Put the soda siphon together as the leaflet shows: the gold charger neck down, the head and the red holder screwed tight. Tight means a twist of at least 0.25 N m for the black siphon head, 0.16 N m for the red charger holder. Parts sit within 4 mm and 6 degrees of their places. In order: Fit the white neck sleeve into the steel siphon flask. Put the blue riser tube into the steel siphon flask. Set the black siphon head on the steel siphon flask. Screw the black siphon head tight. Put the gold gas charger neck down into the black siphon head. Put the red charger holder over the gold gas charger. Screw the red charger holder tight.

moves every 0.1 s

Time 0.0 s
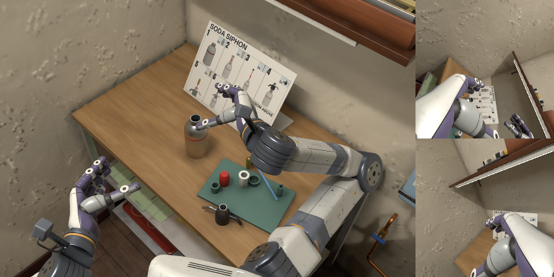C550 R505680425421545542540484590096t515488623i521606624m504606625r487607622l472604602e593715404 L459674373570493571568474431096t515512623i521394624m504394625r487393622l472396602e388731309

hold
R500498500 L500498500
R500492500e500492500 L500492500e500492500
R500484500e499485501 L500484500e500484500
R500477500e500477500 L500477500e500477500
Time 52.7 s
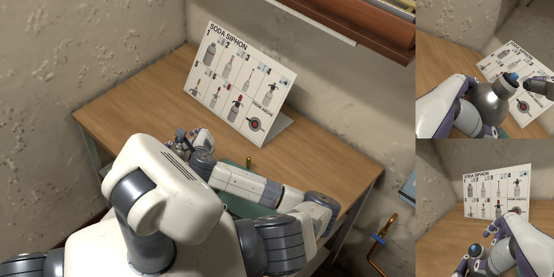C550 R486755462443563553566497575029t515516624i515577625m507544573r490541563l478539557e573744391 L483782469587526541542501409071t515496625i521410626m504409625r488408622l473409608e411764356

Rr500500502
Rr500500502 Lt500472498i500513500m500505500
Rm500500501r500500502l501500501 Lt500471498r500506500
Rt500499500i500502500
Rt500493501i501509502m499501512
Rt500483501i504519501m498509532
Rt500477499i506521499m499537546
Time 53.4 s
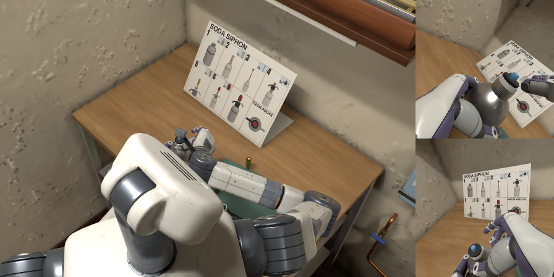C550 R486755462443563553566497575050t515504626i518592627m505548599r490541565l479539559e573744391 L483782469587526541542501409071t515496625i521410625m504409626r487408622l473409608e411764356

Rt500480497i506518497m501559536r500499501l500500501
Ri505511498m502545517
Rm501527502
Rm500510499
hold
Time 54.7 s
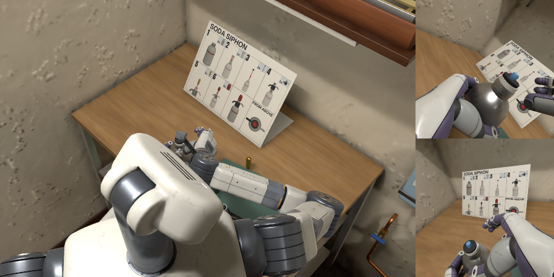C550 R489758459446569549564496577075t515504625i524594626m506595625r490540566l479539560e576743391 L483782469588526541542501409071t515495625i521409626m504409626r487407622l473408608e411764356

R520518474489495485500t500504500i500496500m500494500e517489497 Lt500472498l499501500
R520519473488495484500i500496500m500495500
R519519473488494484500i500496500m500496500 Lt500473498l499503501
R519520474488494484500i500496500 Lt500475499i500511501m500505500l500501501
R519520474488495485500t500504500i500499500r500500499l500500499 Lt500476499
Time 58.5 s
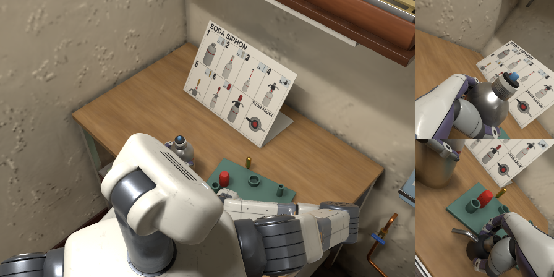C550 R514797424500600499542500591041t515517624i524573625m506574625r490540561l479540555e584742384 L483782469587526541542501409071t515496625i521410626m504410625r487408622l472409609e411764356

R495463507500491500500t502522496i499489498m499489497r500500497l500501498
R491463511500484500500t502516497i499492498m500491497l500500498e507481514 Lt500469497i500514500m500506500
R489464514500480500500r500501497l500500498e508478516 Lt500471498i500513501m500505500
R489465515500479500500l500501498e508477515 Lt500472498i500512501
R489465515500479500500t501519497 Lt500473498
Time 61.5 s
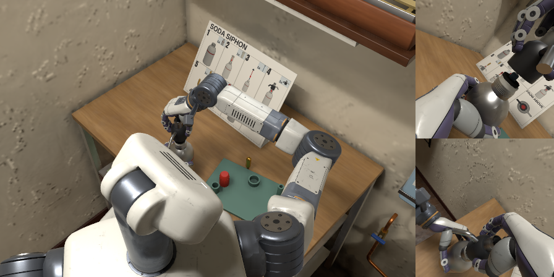C550 R480750467500600500409500542042t515517624i524573625m506574625r490543556l478542551e570713414 L483782469587526541542501409071t516496625i521410626m504409626r488408622l472409609e411764356

R501511500
R501511500
R500512500 Lt500472498i499513500
R500512500
R499515500
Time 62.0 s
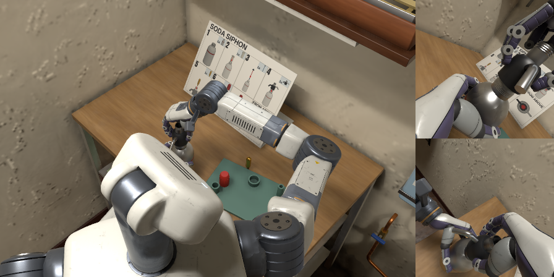C550 R481756468500600500409500542042t515517624i524573625m506574625r490543556l478542551e571716413 L483782469587526541542501409071t516496625i521410626m504409626r487408622l472409609e411764356

R499514500500509500500e500511495
R499508499500528500500e495527490 Lt499473498i500512500
R500501499500546500500e489534488 Lt499474499i500511501l500499500
R500501500500555500500
R500501501500559500500 Lt500476499m500504500
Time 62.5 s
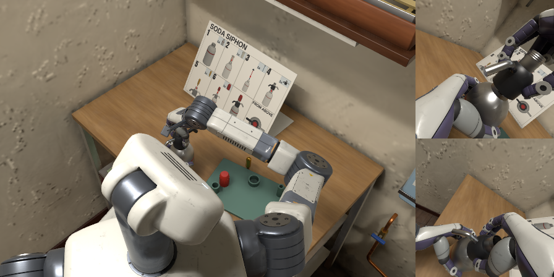C550 R481759468500600500451500587041t514517624i524573625m506574625r490543556l478542551e567727410 L483782469588526541542501409071t515496625i521410626m504409626r487407622l472408608e411764356

R500501500501559500500 Lt500473498i500513500m500505499
R500501499501554500500 Lt500469497i500515500m500506499r501506500
R500501499501533500500
R500501499500513499500 Lt500471498i500513501
Rt503520496 Lt500472498i500512501m500505500
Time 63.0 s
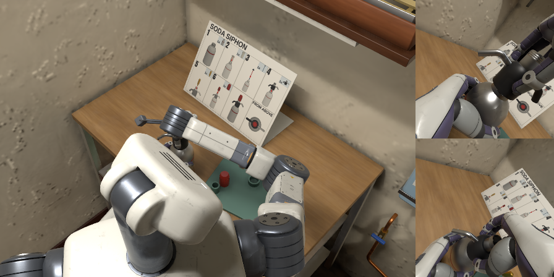C550 R481759468500600501508499600041t514517624i524573625m506575626r490543556l478542551e554733411 L483782469588526541542501409071t515495625i521410626m504409625r488408622l472408608e411764356

Lt500473498
Rt502518497i499491498m500490497
Rt501508499i500496499m500495499 Lt501472498
Rt500499500i500501500m500501500 Lr500505500
Rt500497500i500502500m500502500
Rt500495500i499504500m500504500
Rt500488500i499512500m500510500r500499502l500499501
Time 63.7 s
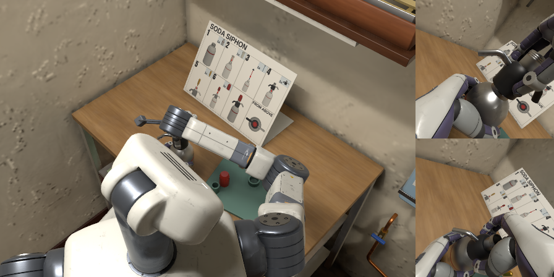C550 R481759467500600501508499600048t514514624i524577625m506578626r490543556l478542551e553733411 L483782469588526541542501409071t515495625i521410626m504409625r488407622l472408608e411764356

Rt500479500i499526499m500521500r500498506l501498505
Rt501478499i500524499m500521500r500499505l500499503
Ri500514499m500518499r500499503l500498505
Rt500493498i500503500r500500502l500499504
Ri500502499r500500502 Lt501470497i499514500r500506501
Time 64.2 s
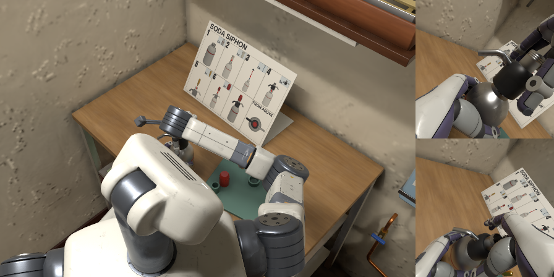C550 R481760467500600501508499600096t515489623i523604625m506605625r490541562l478539557e553733411 L483782469588526541542501409071t515495625i521410626m504409625r488407622l472408608e411764356

Rr500500502
R499494500499500500500t500499500r500500502l501500501
R496480500495500499500r500500502 Lt501472498r500505500
R490469497492499497500r500500502 Lt501474499i500512501r500504500
R483469489490495496500l500500501 Lt501476499
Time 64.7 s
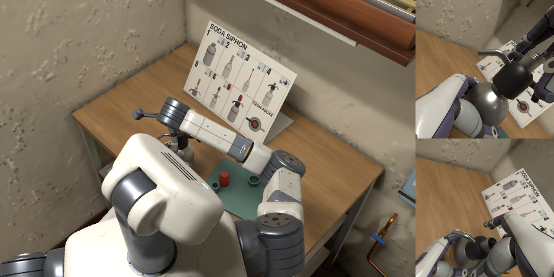C550 R479753467502600495508505600096t515487623i523602625m506606625r490541565l479539559e550729414 L483782469587526541542501409071t515495625i521410625m504409625r487407622l472408608e411764356

R478476479489491495500r500499501 Li500511501m500505500
R480484471488488495500e482487510 Lt501473498i500514501r500505500
R486491467488486494500e493484509 Lt501471497i500515500m500506499
R498497464489485494500e508481508 Lt501470497
R505504469491487495500e516482506
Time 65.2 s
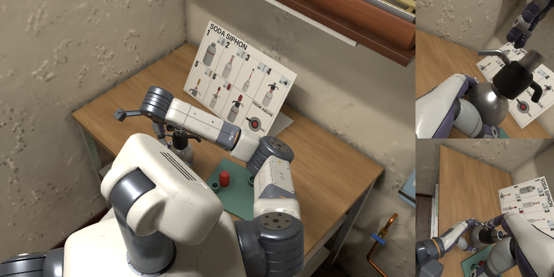C550 R472745452515597478489523597096t515487623i523602625m506606625r490540566l479539560e544721419 L483782469588526541542501409070t515495625i521410625m504409625r487407622l472408608e411764356

R506515482494493497500e516490502 Lt500473498i500513501
R501521498e508494501 Lt500475499i500512501m500505500
R493515516e497494503 Lt500477499i500511501
R492506528
R497500534 Lt501473498i500513500
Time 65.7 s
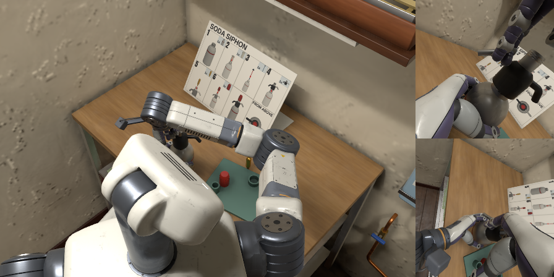C550 R472751452519595474484529594096t515487623i523602625m506605625r490540566l479539560e546717421 L483782469587526541542501409071t515495625i521409626m504409625r487407622l472408608e411764356

R508500533 Lt501472498i500514500m500506500
R519500529
R526500523m500503500 Lt500474499i500513501
R531500514 Lt500475499i500512501m500505500
R534501504m500503500 Lt500476499
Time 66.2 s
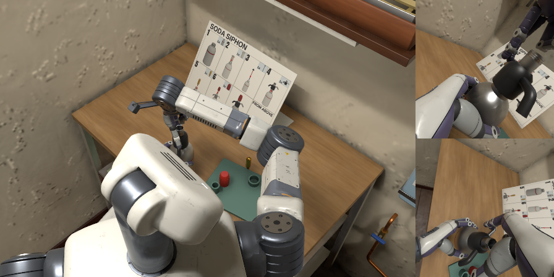C550 R481751465519595474484529594096t515487623i523602625m507606626r490540566l479539560e550715421 L483782469588526541542501409071t515495625i521409626m504409626r487407622l472408608e411764356

R534501493 Lt500472498i500514501m500506500
R530500484m499501500 Lt501470497i500515500m500507499
R523500475e529502489 Lt501469497i500516500r501506500
R515501470m499499500e523502490
R505502466m500498500 Lt501470497i500514500l499500500
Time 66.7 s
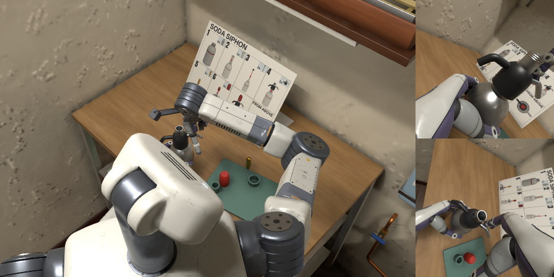C550 R494751457518595475484528595096t515487623i524604625m506608625r490540566l479539560e565716416 L483782469588526541542501409070t515495625i521410625m504409625r488407622l472408608e411764356

R495501466i500503499 Lt501472498i500513501m500506500
R484501470i501504499 Lt501473498
R476501475 Lt500474498i500512501m500505500r500505500
R469500484e477497510 Lt501473498i500514501m500506500
R466500494e474489514 Lt501471497i499515500l500501500
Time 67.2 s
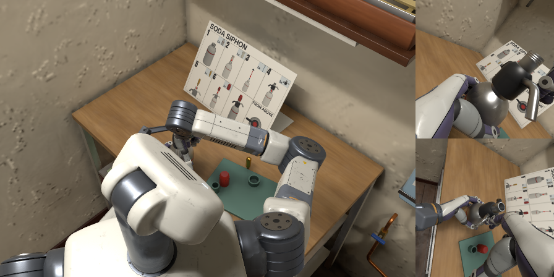C550 R486752443518595475484528595096t515487623i523608623m506607625r490540566l479539560e561719416 L483782469588526541542501409071t515495625i521409626m504409626r488407622l472408608e411764356

R466500505i501499501e471489514
R469500514
R475499523i501499500
R483500529 Lt500474499i500512501
R493500533 Lt500477499i500511501m500505500
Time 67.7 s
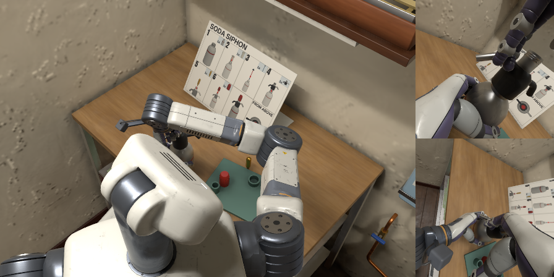C550 R472752451519595474484529594096t515487623i524603625m506605626r490540566l479539560e547715421 L483782469588526541542501409070t516495625i521410625m504409626r488407622l472409608e411764356

R503500533i500503499 Lt499478499m500504500l500499500
R513500531 Lt499476499
R522500526m500503499 Lt500475498i500513500m501505499
R530500519
R534501510m500503499
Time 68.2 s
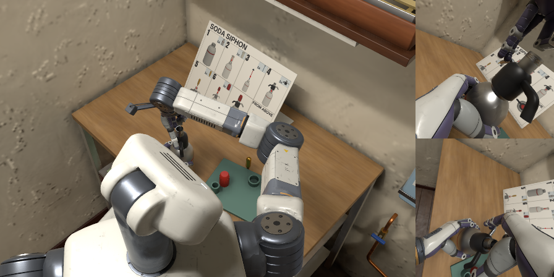C550 R479752465519595474484529594096t515487623i524604625m507606625r490540566l479539560e550713421 L483782469588526541542501409070t515495625i521410625m504409625r488407622l472408608e411764356

R534501498e532498492 Lt500477499i500511501m500505500
R532501488m499501500 Lt500479499i500510501m500504500
R527500479 Lt500481500i500509501
R519501472
R509501468 Lt500479500i500510501
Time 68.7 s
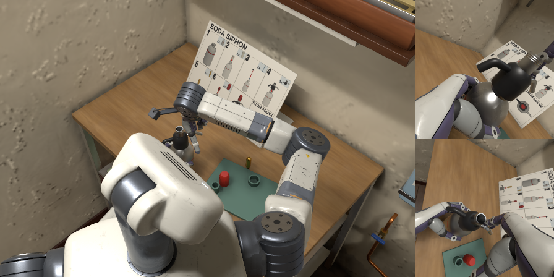C550 R494752459518595475483528595096t515487623i524605624m506608625r490540566l479539560e565713417 L483782469588526541542501409071t515496625i521409626m504409625r488407622l472408608e411764356

R500501466i499501500m500498501 Lt500475499i500512501m500505500
R490501468 Lt501472498i499513500
R480500472m500499500 Lt501469497i499515500m500506500r500506501
R472501479i500498501
R467501488 Lt501471498
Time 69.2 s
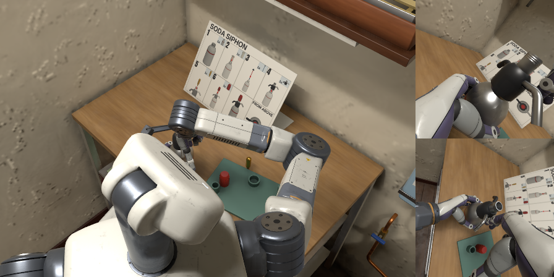C550 R488752444518595475484528595096t515487623i523607624m506606625r490540566l479539560e563716416 L483782469588526541542501409070t515495625i521410625m504409626r488407622l472408608e411764356

R465501499i501498501 Lt501473498i500513500r500505500
R467500509i502498501e469496511 Lt501475499i500512501m500505500r500504500l501500500
R472500519
R479499526 Lt500476499
R488500532i501502499 Lt501474498i500514500m500506499r500505500
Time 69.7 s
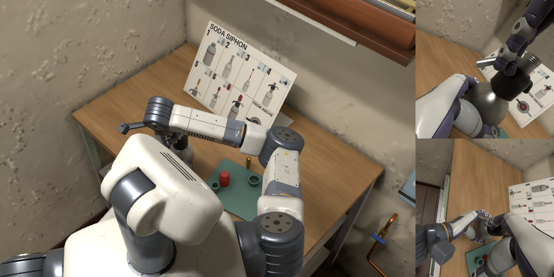C550 R473753449519595474484529594096t515487623i524604625m506605625r490540566l479539560e548715421 L483782469588526541542501409071t515495625i521409626m504409626r487407622l473408608e411764356

R498500534i500502499 Lt501471497i500516500m500507499
R508501533m501502500 Ll499500500
R517500529i499501500 Lt501472498i500514501m500506500
R526500522m500503500 Lt500475499i500513501
R532500514 Lt500476499i500512501m500505500
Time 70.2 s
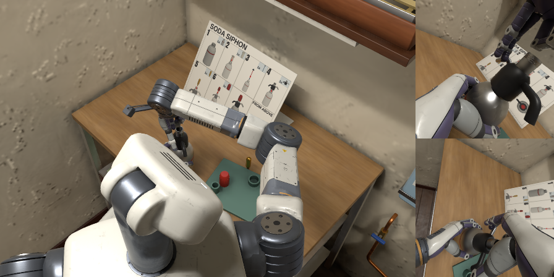C550 R477753464519595474483529594096t515487623i524606624m507606626r490540566l479539560e549713422 L483782469588526541542501409071t515495625i521409625m504409626r487407622l472408608e411764356

R535500504 Lt500475498i500513500
R533500494e533499491 Lt501471497i500515500m500506499r500506500l500501500
R529501484
R523501476m499500500 Lt501472498i500513501
R515501469 Lt501475499i500512501m500505500
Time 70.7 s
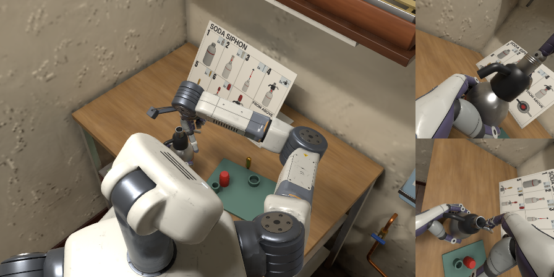C550 R493753460518595475484528594096t515487623i524606624m507609625r490540566l479539560e564713417 L483782469588526541542501409070t515495625i521410625m504409625r487407622l473409608e411764356

R506500467m499498500 Lt500477499i500511501m500504500
R495501466
R485501469i500498501 Lt500474499i500512501m500505500
R475501475i500497501 Lt501473498i500513500
R475501483
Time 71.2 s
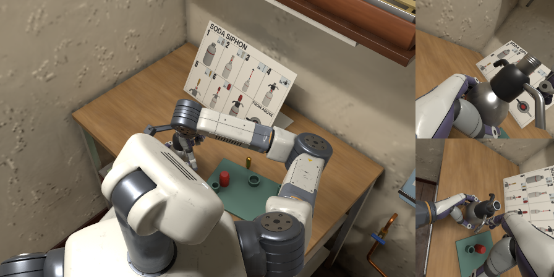C550 R490753445518595475484528595096t515487623i523607624m506607625r490540566l479539560e565716416 L483782469588526541542501409071t515496625i521410626m504409626r487408622l473409608e411764356

R484500492 Lt501471497i499514500
Lt500472498i500512500
R500500500i501500500 Lt500475499i500511501
Lt500477499i500510501m500504500
R500499500t500504501i501496501m500496500 Lt500478500l499499500
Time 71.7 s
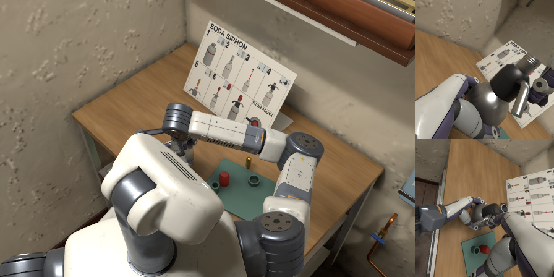C550 R486753443519595474484529594096t515487623i523604625m506607625r490540566l479539560e561717417 L483782469588526541542501409071t516496625i521410626m504409626r487408622l473409608e411764356

R502489501500499500500t500512501i501485501m500488500e503492502 Lt500476499i500511501
R505478503500498500500t500511501m500488500e506481505 Lt500474498i500513500m500505499
R505478506500494502500t500513500i500490499m500488500e510481503 Lt501470497i500515500m500506499
R502487508501488504500t500511500m500489500e511490499 Lt501469497
R498495511502483505500t500506500i500496500m500495500e511496497 Lt501472498i500513501
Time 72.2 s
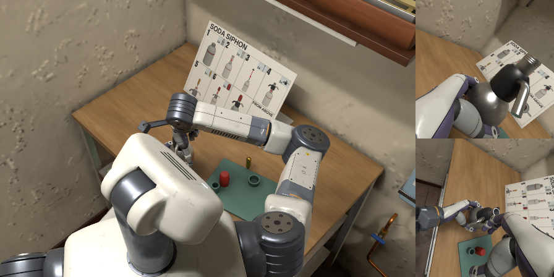C550 R487746445518595476475528593069t515505624i524588625m506589625r490540566l479539560e564711418 L483782469588526541542501409070t515495625i521410625m504409625r487407622l472408608e411764356

R496499512502481505500t500501500i500499500m501500500 Lt500475499i500512501m500505500
R496500514502481505500t500505500i500496500m500498500l500500499 Lt500476499
R497500514502481505500t500502500i500499500l501500500 Lt500475499l501500500
R497500514502481506500t500505500i500497500m500497500 Lt501472498i500514501
R497501513502482506500t500499500i500501500 Li499514500m500506499l500502501
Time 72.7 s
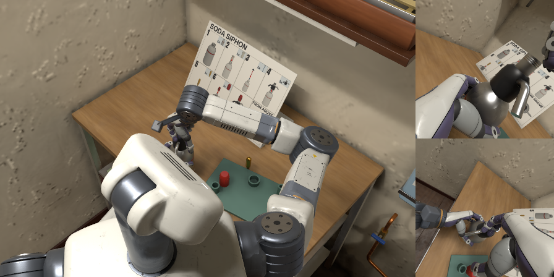C550 R485746452516598485444521580060t515510624i524584625m506586625r490540566l479539560e569711416 L483782469588526541542501409071t515495625i521409626m504409625r487407622l473407608e411764356

R497501513502482505500 Lt501470497
R496500513502481505500 Li500515500l500501500
R496500514503481506500 Lt501471498i500513501m500506500
R496501514503481506500 Lt501474498i500512501m500505500l501501500
R497501513502481505500 Lt500475499l500499500
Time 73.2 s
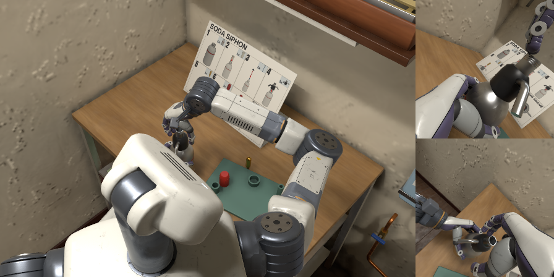C550 R483746459510599494419512558061t515509624i524585625m506585625r490540566l479539560e571712415 L483782469588526541542501409071t515495625i521409626m504409625r487407622l473409608e411764356

R497501513502481505500
R497501513502481506500 Lt501474498l500502501
R497501513502481506500 Lt501472498i500514501l500501500
R497502513502482505500
R497506511502484504500 Lt501471497i500514500m500506499l500501500
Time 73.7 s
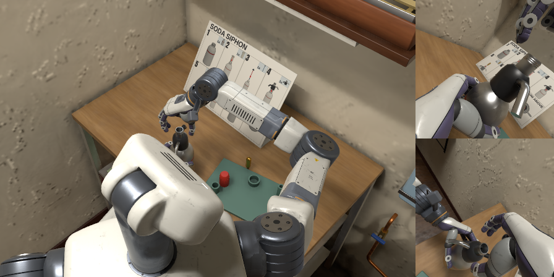C550 R481746465502600499404503528061t515509624i524585625m506585625r490540566l479539560e568714415 L483782469587526541542501409071t515495625i521409626m504409625r487407622l473409608e411764356

R498516508501489503500
R499526504e497509498 Lt501470497i500515500
R499532501 Lt500472498i500513501m500505500
R500531501 Lt500475499i500511501
R500522500 Lt500477499i500510501m500504500
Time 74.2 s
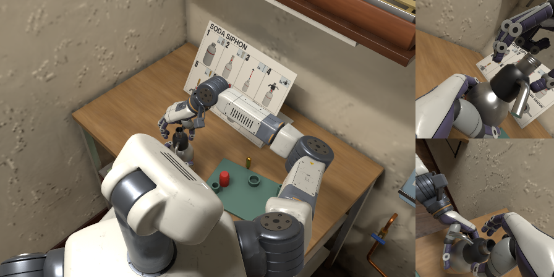C550 R480759468500600499402500519061t515509624i524585625m506585625r490540566l479539560e566719414 L483782469587526541542501409071t516496625i521410626m504409625r487408622l473409608e411764356

R500509500
Lt500474498i500512500r501505500
Lt500472498i499513500m500505500
Lt500473498
Rt500510500i500490500m500491500 Lt500475499i500511501
Rt500512500i500487500m500488500 Lt500476499i500510501m500504500
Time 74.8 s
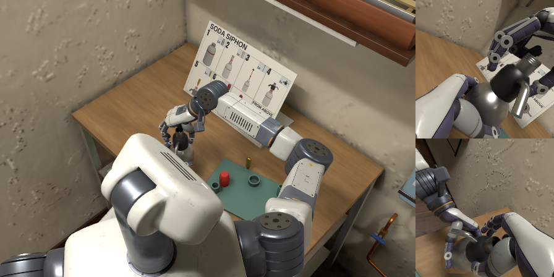C550 R480761468500600500402500519052t515513624i524580625m506580625r490540566l479539560e566720414 L483782469587526541542501409071t516496625i521410626m504409626r488408622l473409609e411764356

R500500500500501500500t500512500i500488500m500488500 Lt500477499
R499500500500500500500t501506499i500501500m500500499l500500499 Lt500475499i500512501
Rt502521496i499496499m500495498r500501498l500500498 Lt500474498i500513500m500505499
R499500500500500500500t503537489i498487497m499487495r500500497l500500497 Lt500473498
R499500500500508500500t504540486i498482496m499483494r500500497
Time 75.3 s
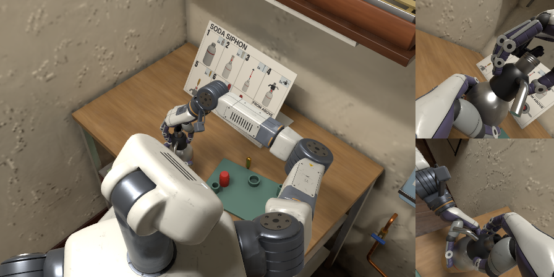C550 R480761468500600500402500520041t515519624i523575625m506576625r490540564l479539557e566720414 L483782469588526541542501409070t516495625i521410625m504409625r488408622l473409609e411764356

R499500500500527500500t504543484i498477494m499477492r500500497l500500497e505515490 Lt499475499i500512501
R499500500501543500500i498476494m500476492r500500497e498534482 Lt498478499i500510501m500504500l500499500
R499500500501553500500t504541485i498477494m500478493r500500497l501501498e491537482 Lt498480500
R500500501501554500500t504537488i498482496m500482495r500500497l501501498
R499500502501548501500t504531491i498487497m499486496l500501498 Lt499478499
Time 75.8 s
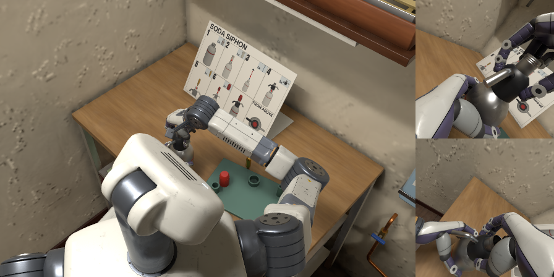C550 R481761468500600500442500582040t512518624i524573625m507575625r491540559l479540554e565731408 L483782469588526540542501409071t515495625i521409626m504409625r488407621l473408608e411764356

R499500502501541501500t505525494i498490498m499489497r499501497l500500498 Lt500474498i500513500m500505499
R500500501500537500500t507520496i498493499m499491498l500500498 Lt500470497i500515500m500506499
R501500501500533499500t510517497i498495499m499492498l500501498 Lt500471498
R501499501500522499500t512515498m499492498r500501499 Lt501474498i500513501m500506500
R501500501500511499500t513517498m499489498r500502499l500501499 Lt501476499i499512501m500505500
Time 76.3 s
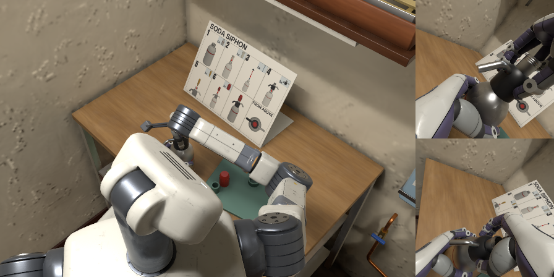C550 R480761468500600500489500599041t510518624i524572625m507576625r490541556l478541551e555736408 L483782469588526540541501409070t515495625i522409626m504409625r488407621l473408608e411763356

Rt513523495i498492498m499486496 Lt501477499i499511501l499500500
Rt512529493i498490498m499484495
R501500500500501500500t513530493 Lt501474498i500514500r500506501
R501500500500499500500t507515498i499495499m499492498 Lt501472498m500506500l499501500
R501500500500497500500t500499500i499500500m499500500
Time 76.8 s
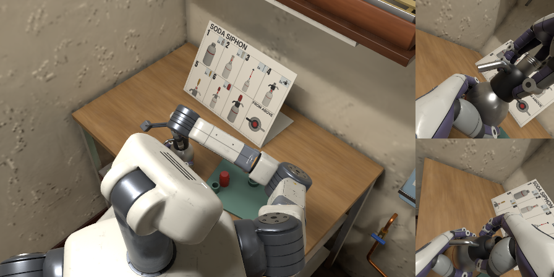C550 R480761468500600500488500599041t510518624i524572625m507576625r490543556l478542551e555736408 L483782469588526539541501409070t515495625i521410625m504409626r488407622l473408608e410763357

R501500501500495500500t500497500i500502500m500502500 Lt502473498r500505500
R501500501500494500500t500496500i500504500m500504500 Lt501474498i499512500r500504500l500501500
R501492500500495500500t501491500i500512500m500510500r500499502l500499501
R500477500500497500500t503490500i499514500m500508500r500497503l501498505 Lt500476499i499511501m500504500
R499467500t503494500i499509500r500498506l500499504 Lt500477499i500510501
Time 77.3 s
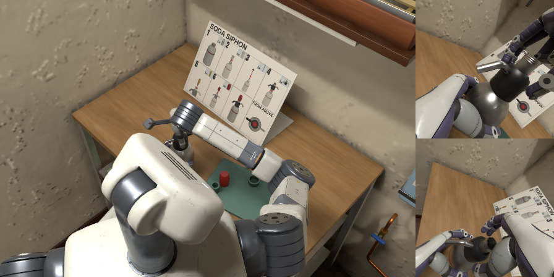C550 R481755468500600500480500598064t512507624i524586625m507586625r490540559l479540554e557735408 L483782469587526541542501409071t516495625i521410625m504409626r488407622l473409608e411764356

R499465500t503499500m499501500r500499504l501498504 Lt500478499
R500473499i500499500r500500503l500499504 Lt500476499i500512501
R500485500r500500502l501499504 Lt500474498m500505499
Rr500500502
Rr500500502 Lt501472498i499514500r500505500
R500500500r500500502
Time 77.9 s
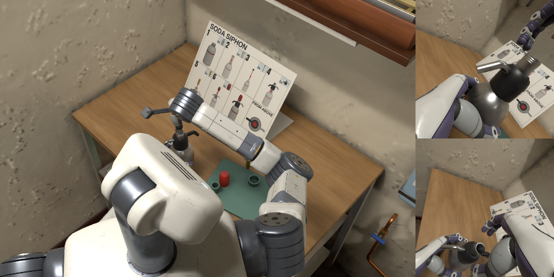C550 R480747468500600500480500598064t514507624i524586625m506586625r490540564l479539559e555731412 L483782469587526541542501409070t516495625i521410626m504409625r488408622l473409608e412764356

hold
Rt500498501i499503501m500495499r500500501 Lm500505500
Rt501492501i497510501m499478490
Rt501486500i494515500m499465472
Rt501485498i494514498m500466460
Rt500489498i495509498m501481463r500500501
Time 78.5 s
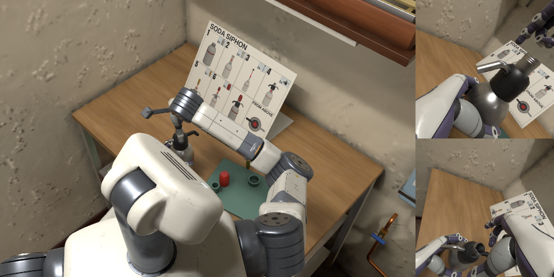C550 R480746468500600500480500598067t515493625i518602625m505550597r490540565l479539559e555730412 L483782469587526541542501409070t516495625i521410625m504409626r488408622l473409608e411764356

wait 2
Rm500500497
hold
Lt500473498i500512500
Lt500474499i500512501
hold
Rt500504501i500498501 Lt500476499i500511501m500504500
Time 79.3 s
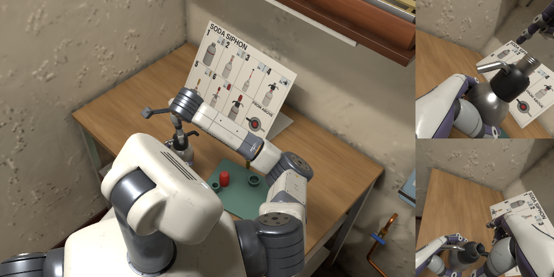C550 R481746468500600500480500598071t515488623i516604624m506544575r490540566l479539559e555730412 L483782469587526541542501409071t516496625i521410626m504409626r488408622l473409608e411764356

R512500500501504502500t500517501i499488501 Lt500473498i500513500m500505499
R529500499503510506500t500516501e526504488 Lt501468497i500515500m500506499r500505500
R542501498504515509500t500512500i500488500
R548501497504517511500t500512500i500489500 Lt500470497i500513500
R547504497503518511500t500514500i500489500 Lt500471498m500505500
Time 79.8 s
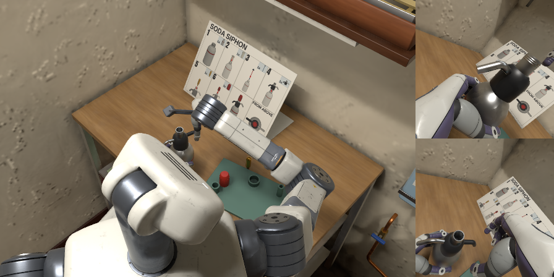C550 R497747468487599506502494600039t515510624i515585626m506544575r490540566l479539559e568733405 L483782469587526541542501409070t515495625i521410625m504410625r488408622l473409608e411764356

R546509498503518510500t500513500i500489500 Lt500473498i500512501
R542514498504517510500t500510500i500488500 Lt500475499i500511501
R539518498504517509500t500503499i500494499m500500499 Lm500504500
R535522498504517510500t500498500i500498500 Lt500473498i500513500m500505499
R531525498504517510500t500502500i500497500e520508469 Lt500470497i500514500
